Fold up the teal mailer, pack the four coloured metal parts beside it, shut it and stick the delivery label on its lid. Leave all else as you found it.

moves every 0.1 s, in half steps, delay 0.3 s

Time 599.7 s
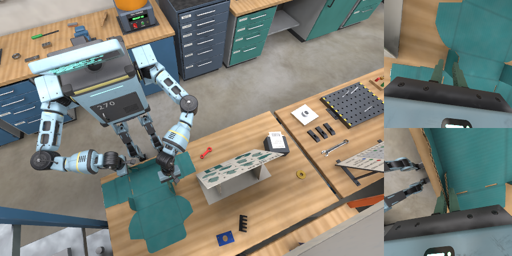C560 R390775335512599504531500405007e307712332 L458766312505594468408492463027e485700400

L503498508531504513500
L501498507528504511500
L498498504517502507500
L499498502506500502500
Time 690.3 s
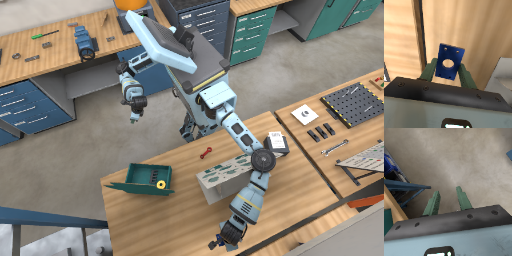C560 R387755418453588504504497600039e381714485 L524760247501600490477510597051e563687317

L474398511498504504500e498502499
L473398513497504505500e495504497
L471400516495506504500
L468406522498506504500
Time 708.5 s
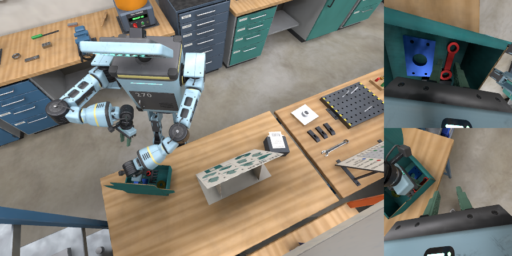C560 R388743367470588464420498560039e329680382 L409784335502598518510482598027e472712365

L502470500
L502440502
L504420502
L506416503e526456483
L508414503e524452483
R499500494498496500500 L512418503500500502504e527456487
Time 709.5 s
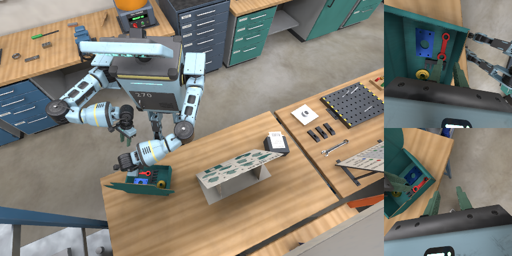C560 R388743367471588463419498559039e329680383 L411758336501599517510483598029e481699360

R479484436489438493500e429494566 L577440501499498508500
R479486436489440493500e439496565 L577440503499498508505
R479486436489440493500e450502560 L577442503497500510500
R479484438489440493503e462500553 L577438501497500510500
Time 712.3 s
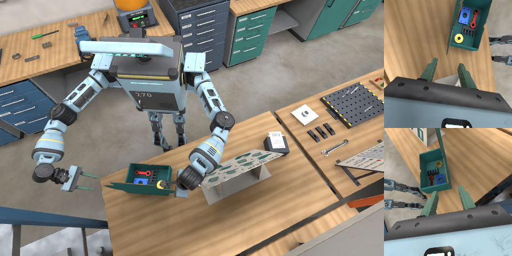C560 R365729307572569493490501400048e322694388 L468721299466594504509499600050e524687362

R522522499 L484526504500500500497e502506500
R542542499500500500495 L469554508
R548552501 L467564510500500500497
R544540499500500500487 L471554507500500502488
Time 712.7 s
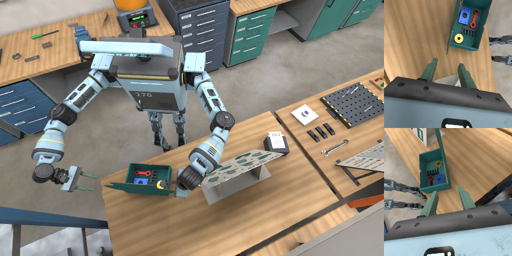C560 R365729307572569493490500400048e322694387 L468721299466594504509499600050e524687362

R538536500 L477548507
R530528499 L484540504500500500500
R516516498 L492522501
hold
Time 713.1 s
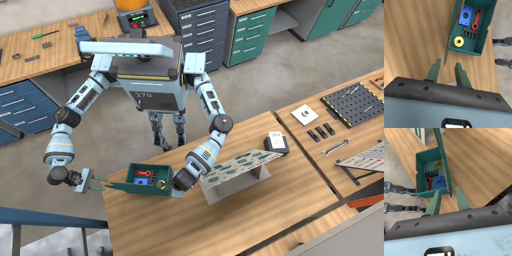C560 R375740307572569494491501400035e324699386 L461735301466594505509499600035e523692362

hold
R500500500500500500483 L500500500500500500482
Re498492500
hold
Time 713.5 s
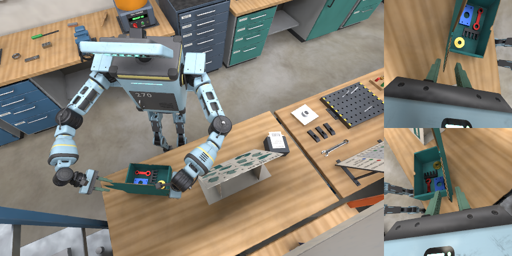C560 R378742306572570494490501400035e326701386 L459738301466594504509499600035e522695362

hold
hold
R500500502500500500482 L500500500500500500483
hold
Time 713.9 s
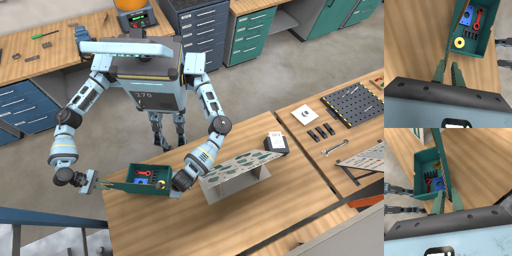C560 R378743306572570494490501400018e326700385 L459739301466594504509499600017e522695362

hold
hold
hold
hold
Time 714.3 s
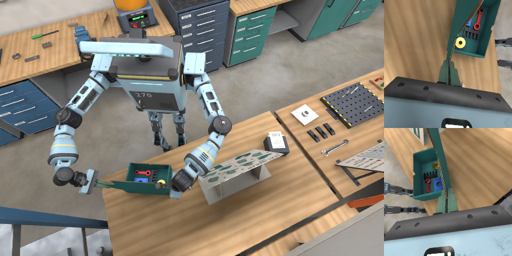C560 R378742306572570493490500400002e326700386 L459739301466594504509499600002e522695362

R500500504500508500500 L498500504500492500500
R501500510500522500500 L499500512500478500500
R504500514500534500500 L498500516500468500500
R504500518502536500500 L496500517500464500500
R506500517502536500500 L496500517500464500500e525494511
R508498515502534500500 L496500517502464500500
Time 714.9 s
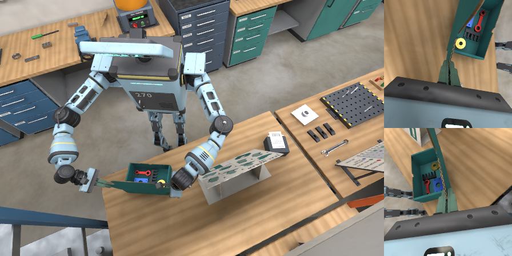C560 R379743307571570487482500402002e321700389 L459739302466594501501499600002e525695363

R510500515502534500500 L494500515502464500500
R510500513502536500500 L494500515500462500500
R512500515502536500500 L492500515500462500500
R512500515502536500500e489466507 L491500513500464500500
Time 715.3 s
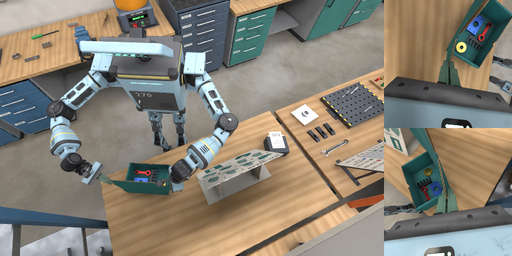C560 R379743311564570468456500410002e312699397 L459738306467594492474499597002e531695365

R514500515502536500500e494470503 L491500513500464500500
R516502514500534500500 L490500515498464500500
R516502512498534500500 L490502515496464500500
R518502514498534500500 L488502516496466500500
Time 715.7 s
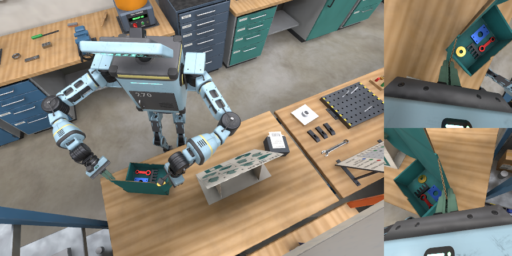C560 R381743314553569451432500427002e307693401 L457738309471594482447500585002e534695367

R517502512498534500500 L487502514496466502500
R519504510496534498500 L485504514494464503500
R519504510496534498500 L485504514492466503500e493498495
R519504510496534498500 L485504514492466503500
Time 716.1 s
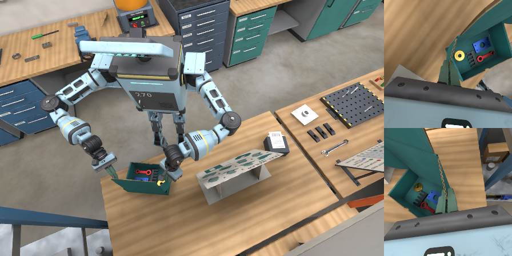C560 R384743317537568437415498448002e307693401 L455739312477593473426501567002e534695367

R519506508494532497500 L483506514492466503500
R519506508494532497500e535524474 L483506514493466505500
R521506508493534495500e541522469 L483506512493468505500
R521506506493534495500 L483506510493468505500
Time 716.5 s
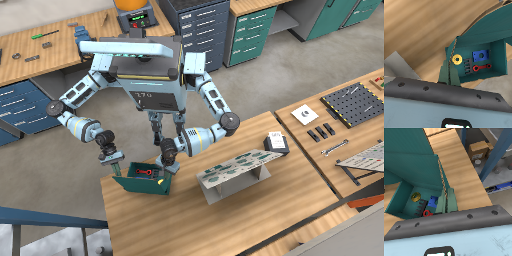C560 R387743319518564425403497474002e311700398 L452739315484591463410502544002e533695366

R521506506491532495500 L483506510491468505500
R521508506491530493500 L483506510491468505500
R517512508487524495500 L485512514487476506500
R512518515477512497500 L492520521476488505500
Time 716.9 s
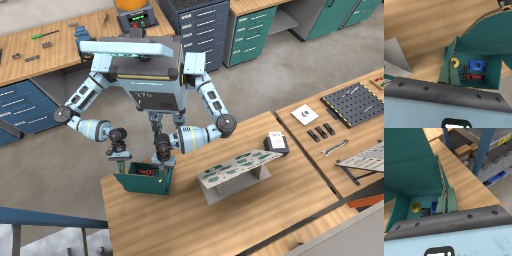C560 R391744321498558419400498501002e320706391 L449740318492588454402501518002e528697364

R508524519470500499500e505534511 L499526526468500502500
R504528522468494502500e500532514 L501530528466506500500
R502530522470492503500e498532516 L501530524468508498500e511524511
R502532520468492506500e498532518 L502532522468510498500e509526511
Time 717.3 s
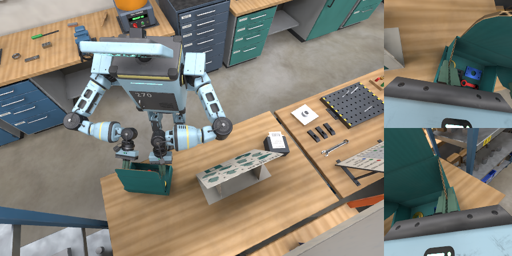C560 R393746323483547413402502520002e329714388 L447743321498581442400497499002e525701364

R500532518470492505500 L502532520469510495500e508530513
R500534518469492508500 L502536520467510496500e501536512
R502528514478494504500 L500528514477508497500
R503516508492496501500 L499514506492504497500
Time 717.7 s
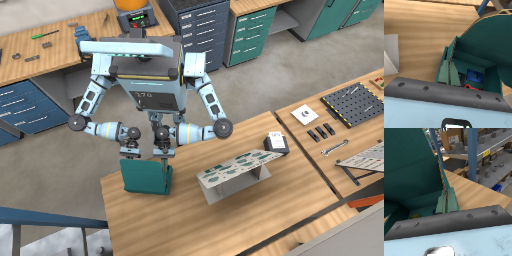C560 R393752327485521403401503516002e329721392 L448749327495562421400496503002e528708367

L496504500
hold
hold
L500502502502502498514
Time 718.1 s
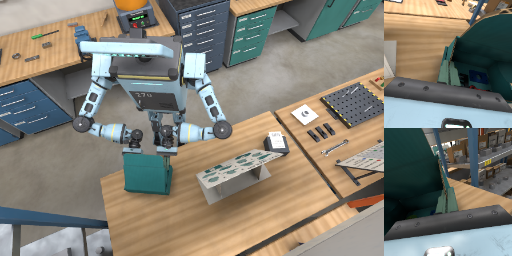C560 R393756330488502401401501512002e330726394 L449754330492546411400497507002e529714369

L503500508502502498523
L504492522
L506484536502502498513
L507476547
L510466551502502496509e500488498
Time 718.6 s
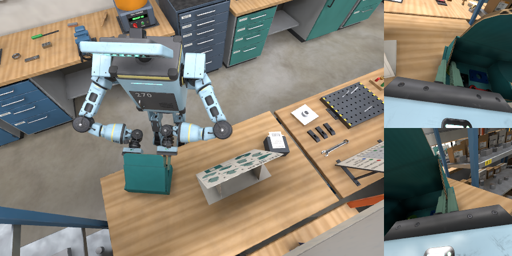C560 R393756330489502401401501511002e330726394 L449754331492546412400498508017e529714369

L524450533514512478500e524450495
L542436511526524461509e550412500
L547430503531532456500e557398506
L538432502533534456509e545402509
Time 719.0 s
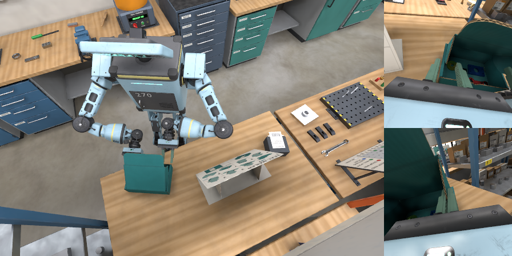C560 R393756330489502401401501511002e330726394 L451748341492547412400499509039e530713369

L516436498533538458500e525412507
L491440493532542464508e504422502
L471448489533544468500
L458452487535544470509
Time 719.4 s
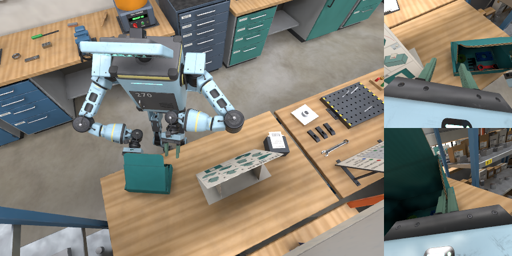C560 R394756330489502401401502511002e330726394 L460734343492567426409525533057e541693370

L450452488535544472500
L448454486535546472507
L443468478533548474500
L434480469532548476500
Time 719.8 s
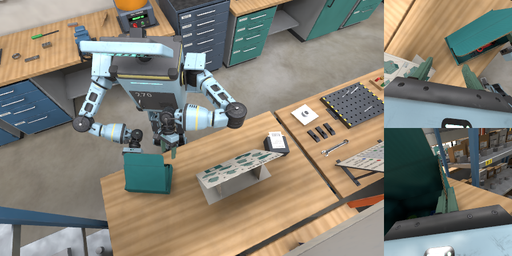C560 R394756330489502401401501511002e330726394 L455723341491585448434534567074e538679369

L421496457528550481500
L412510450525550487504
L420524455521548492500
L435532463519542492500
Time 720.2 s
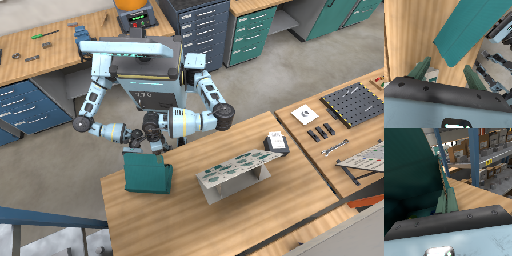C560 R394756330489502401401501511002e330726394 L442715336496597475469523592081e520672362

L460542480509526495500
L478548499e480518498
L494550517498500500500
L501548530
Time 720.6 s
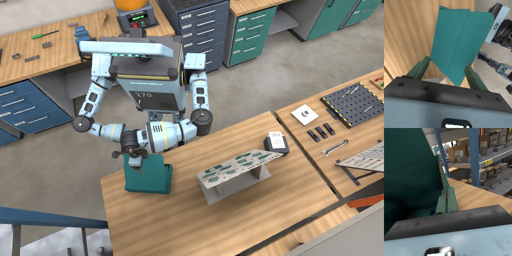C560 R394756330489502401401501511002e330726394 L425719327499600494505506600085e497675358

L505556526
L504564516500500500497
L502566504
L504562496496500498481
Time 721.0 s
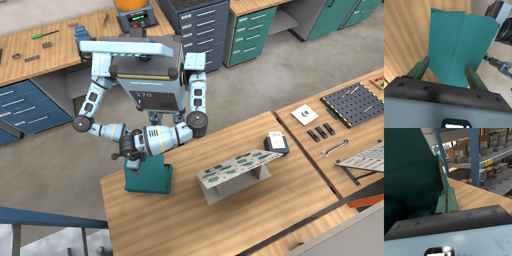C560 R394756330489501401401501511002e330726394 L422729330499600495509505599085e496679357

L503550490484500500500
L500534484470498503477e516502500
L500524484464500504500
L500518480464500502500
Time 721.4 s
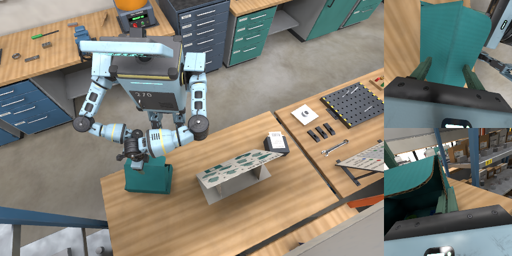C560 R394757330489502401401501511002e330726394 L422741333500600496510504599068e497686357

L500516486476500501500
hold
hold
L501504494
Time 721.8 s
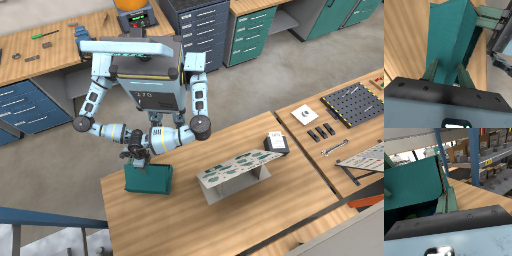C560 R394757330489502401401501511002e330726394 L422746330497596472509528596046e500686357

hold
hold
L502500502508500499509
L503496506516500498519
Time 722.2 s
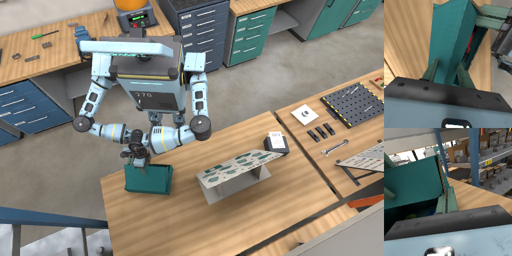C560 R394757330489502401401500511002e330726394 L422747329497595469509531594046e500686357

L505494511520500498500
R500504500502500498510 L503492512520500500512
R500504500502500498507 L503492508524500499500
R502500502502500498509 L503492508528500497507
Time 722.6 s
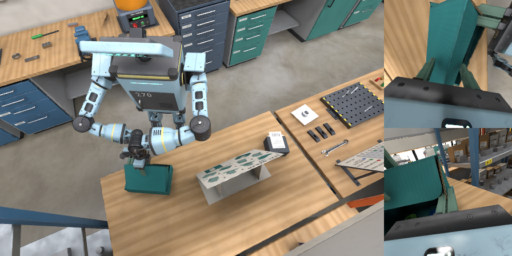C560 R394756330489502401401500511002e330726394 L422746330498597477510524597065e499687357

R502498502 L501492506528500497500
R505500507 L501492506526500497500
R505500530 L500494504516500498500
R506498552502500500500
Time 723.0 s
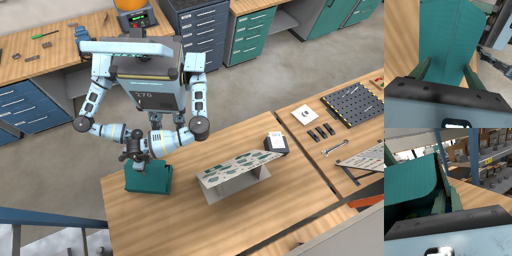C560 R394757330489503401401501511018e330726394 L423744332499600496510504599079e498687357

R502500550506494501500e485500510
R500502532512488503496
R493502513519484504500
R492506503523480503494
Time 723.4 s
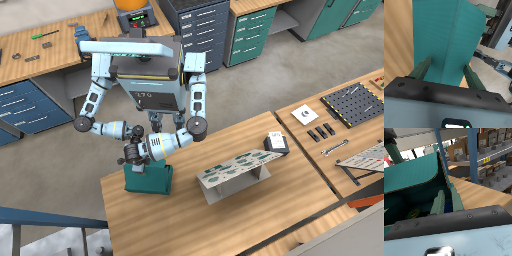C560 R395757338490505401401501510018e330728396 L423743333501600506510494599079e495688357

R490506501525478503500
R490506501527478503500
R490506501527478503500e455446513
R490506503526478501497e459444513
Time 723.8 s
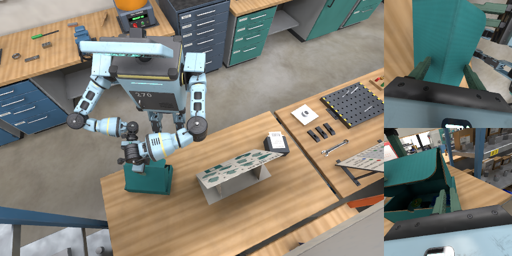C560 R394758341502519402400498497011e322722398 L423743333501600506510494599079e495688357

R490506503527476503500
R490508503525478503494
R495512491514486500500
R500518480
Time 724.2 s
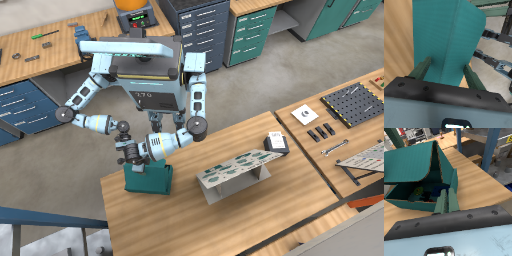C560 R392759342518539409402499480006e312711401 L423743333501600506510494599079e495688357

R500520484502500500500
R502518496
R500510500
hold
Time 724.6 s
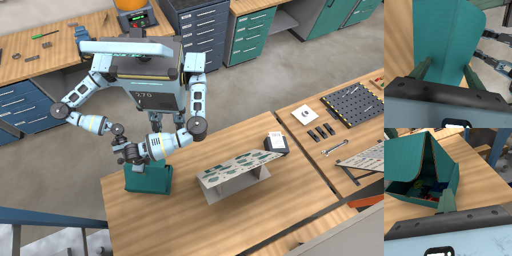C560 R391762339525547415404500472000e309706403 L423743333501600506510494599080e495688357

hold
hold
R500508500 L499508494486500502491
L499512490472500503478e520488500
L499514494464500504500
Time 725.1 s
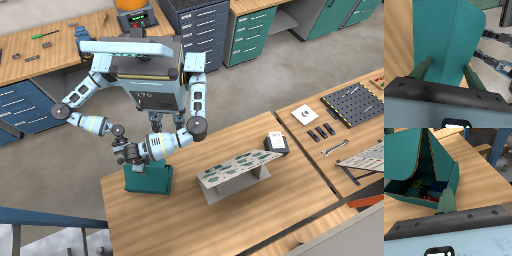C560 R391763339525546415404500472000e309707402 L423743333501600506510494599079e495688357

L502518496464500504494
L500522496464500504500
L500526498462500502497
L500530504462500502500
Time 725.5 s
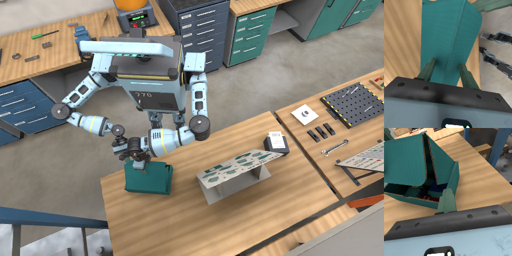C560 R391763339525546415404500472000e309707402 L423746332498599485510516598053e499686357

L503534510464500502497
L503538512472500503500
L504542516482500502500
L504534514498498500500
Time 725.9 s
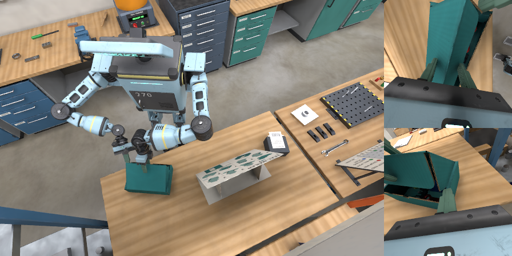C560 R391763339525546415404500472000e309707402 L423751333496590458509543590048e501687357

L503524510514498498500
L503510508528500497500
L503504508534500496513
R498500500 L501502512530500497500e498494500
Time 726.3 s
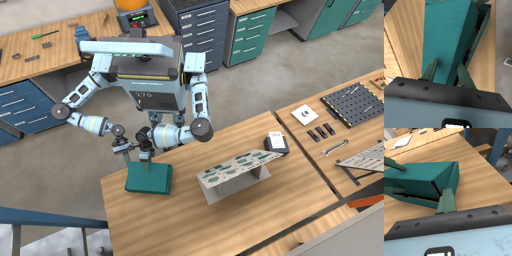C560 R391763339525546415404500472000e309707402 L423758336495586450508551586048e501692357

R494492499 L502502518524500497525
R486486500500498502500 L501498522520500498500
R478484501e483476512 L502502522516500498500
R472476503 L500520518506500499500
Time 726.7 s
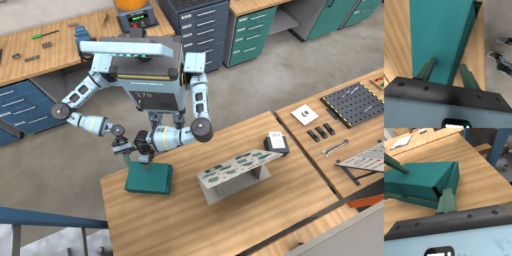C560 R391763339525547415404500472000e309707402 L423759339497595469509531595068e501692357

R470468503 L501542512492500501500
R470464501 L501550506480500502500
R470462501 L502546502476500503500
R472462503 L502538502484500502500
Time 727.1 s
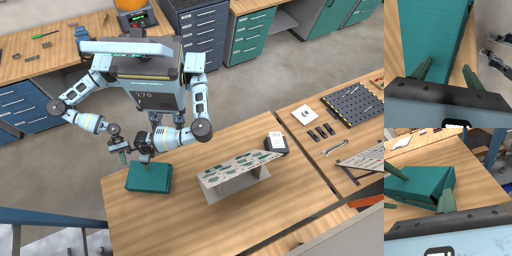C560 R385758339525547415404500471000e305702405 L424761343498597476509524597075e501693358

R474464501 L500530502
R486478500 L500518500
R496496498 L500514502
hold
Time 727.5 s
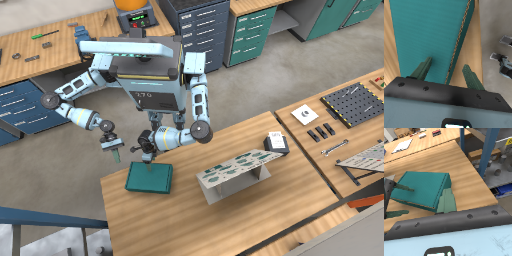C560 R379749340525547415404500471000e300696412 L424770343496593462509538592075e501698358

L502508502
L508488501e506484497
L518464502
L536446502502500500500
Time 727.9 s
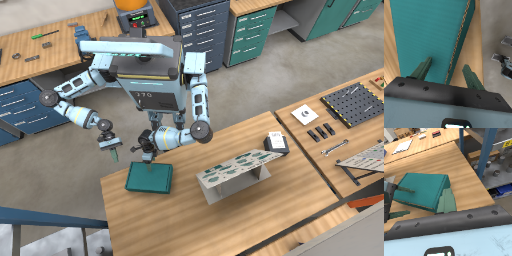C560 R378748340525547415404500471000e298695414 L424770343496592461509539592076e501698358

L555444506
L571448508
L579450507
L585450506
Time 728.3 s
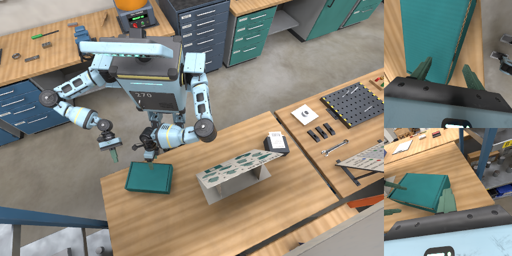C560 R378748340525547415404500471000e298695414 L430762344496593462509538592075e506693358

L579454507e582466529
L549472504e549476521
L516492502
hold
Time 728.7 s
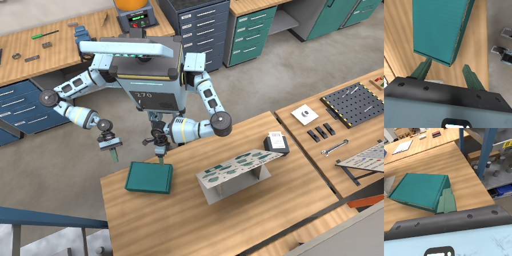C560 R378748340525547415404500471000e298695414 L448750345496593463509538592075e524686362

hold
L543496487494502501494
L586490476488506501488
L604488474486508504500
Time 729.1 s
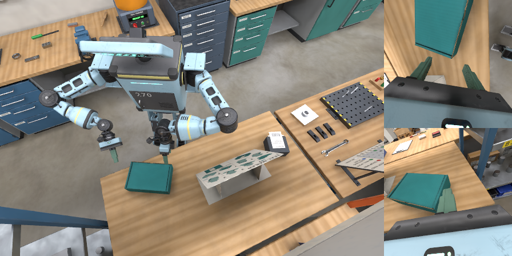C560 R378748340525547415404500471000e298695414 L452748346496593463509537592075e530683365

L602486474486510504494
L602486472486510502500e596498586
L600488473486508502494e585498591
L600488473486508502500
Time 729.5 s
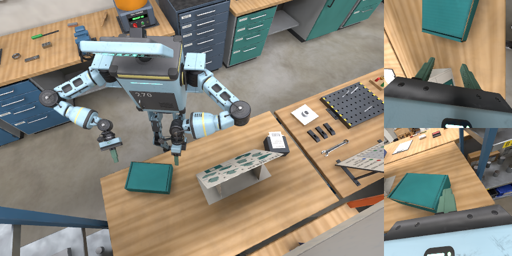C560 R378748340525547415404500471000e298695414 L469746341493589455513545588057e546683374

R500498500 L600486474486508502494
L600490480486508504500
L599488487484506504500
L600486499482500502500
